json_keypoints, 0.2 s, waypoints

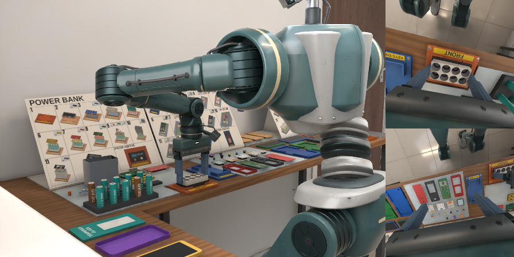R 347 -140 217, 0 0 -100, 0 100 0, 110. L 354 123 29, 0 0 -100, 0 100 0, 86. Base. Camera -625 949 402, 75 -64 -17, -65 -76 -2
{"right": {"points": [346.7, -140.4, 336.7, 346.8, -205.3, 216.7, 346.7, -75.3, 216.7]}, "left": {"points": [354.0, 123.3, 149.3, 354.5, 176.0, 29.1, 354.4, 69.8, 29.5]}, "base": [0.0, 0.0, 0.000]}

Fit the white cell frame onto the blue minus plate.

{"right": {"points": [346.7, -140.6, 336.6, 346.7, -205.6, 216.6, 346.6, -75.6, 216.6]}, "left": {"points": [353.8, 124.2, 148.4, 354.1, 180.3, 28.1, 354.7, 66.8, 28.7]}, "base": [0.1, 0.0, 0.000]}
